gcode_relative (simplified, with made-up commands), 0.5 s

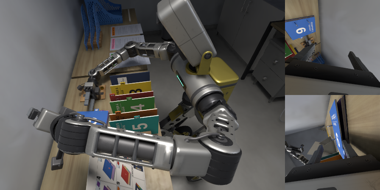R 570 -103 58, 23 95 -21, -5 -20 -98, 63. L 600 164 331, 53 -69 -49, 64 -6 77, 110. Base. Camera 382 503 728, -12 -67 -74, -97 23 -5

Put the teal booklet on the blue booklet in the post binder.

T1 G91 G1 X-35.1 Y-4.4 Z57.7 A-9.9 B2.0 C0.4 S48.6
